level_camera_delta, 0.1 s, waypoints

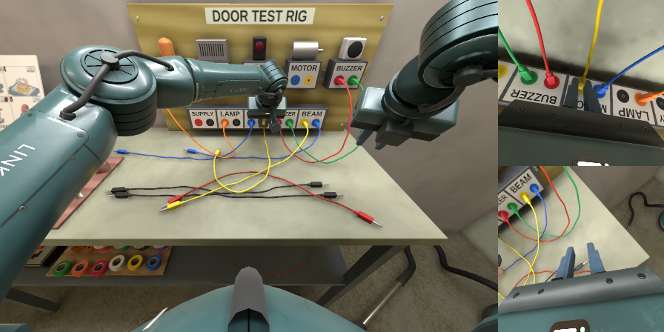R 250 181 298, 25 82 52, 90 0 -43, 24. L 51 265 552, 0 80 60, -100 0 0, 11. Base. Head 0 40. Camera 335, 0 64 77, 100 0 0

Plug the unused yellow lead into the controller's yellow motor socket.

R501502502500500500500 L500502518497501499489 B500500500 E500500
